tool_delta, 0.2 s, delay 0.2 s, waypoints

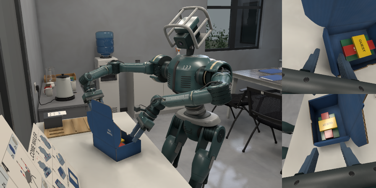R -243 464 1355, 40 81 -43, -77 4 -64, 54. L -46 526 1142, -59 80 -11, -24 -4 97, 45. Base. Camera 635, 0 26 97, 100 2 0

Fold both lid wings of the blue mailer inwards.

R480517463500501500490 L526462463469502535500 B500500500
